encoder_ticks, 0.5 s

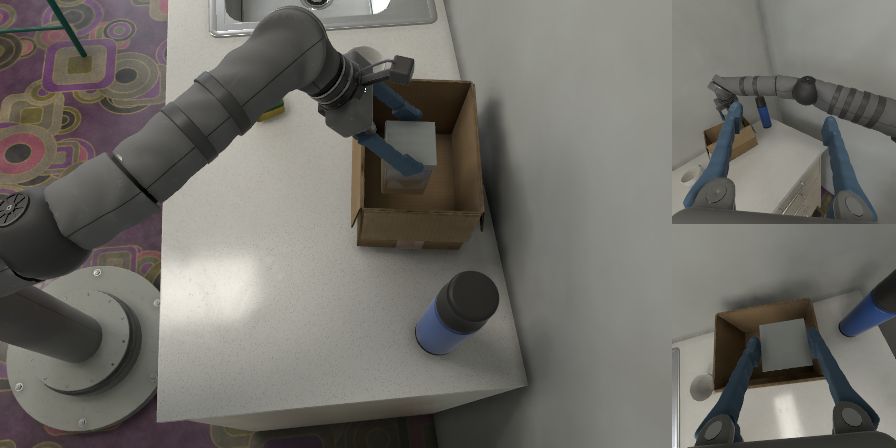R joints 107 15 -108 34 -123 82 27, 852 -315 258, 56 -31 -76, -48 -88 0, 72. L joints 85 36 -45 144 -139 66 17, 358 -60 446, 42 -91 -7, -87 -38 -32, 124. Camera 565 -630 941, 18 33 -93, 89 -45 1
3267,2217,816,2430,651,2977,2350,72,3014,2459,1535,3684,468,2801,2243,124

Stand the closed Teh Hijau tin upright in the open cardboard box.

3140,2203,832,2376,641,2848,2417,63,3014,2459,1535,3685,468,2801,2243,124
